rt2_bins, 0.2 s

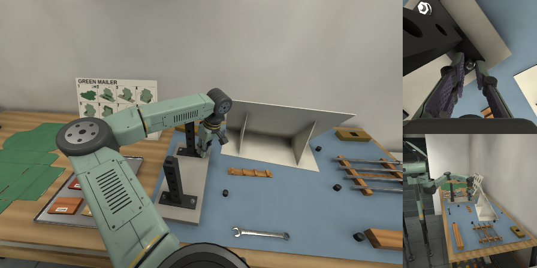R 692 8 69, 2 18 -98, 68 -72 -12, 17. Base. Camera 240 3 559, 75 3 -66, 3 -100 0

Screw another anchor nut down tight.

0 130 128 128 122 113 213 218 128 128 128
